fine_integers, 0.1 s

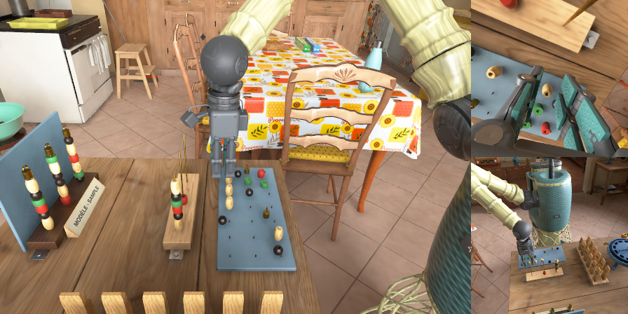R 578 -283 52, 0 -1 -100, 2 -100 1, 28. Camera 613 266 427, -10 -84 -54, -100 9 4
57772,-28316,5157,31363,365,19,2792

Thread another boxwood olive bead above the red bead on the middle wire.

57731,-28328,4896,31357,374,12,2792
